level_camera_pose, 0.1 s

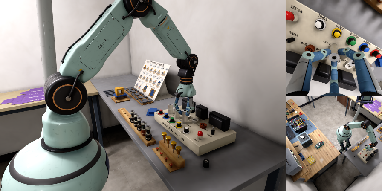R 191 377 785, -1 100 -2, -37 2 93, 21, tips 0 -19 146, 16 10 146, -16 9 146. Base. Camera 493, -2 33 94, 100 5 0
R548594446499600498463502593021t500500500i500500500m500500500 B500500500

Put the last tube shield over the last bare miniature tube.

R548596446499600498463502593006t500522488i472484480m528484480
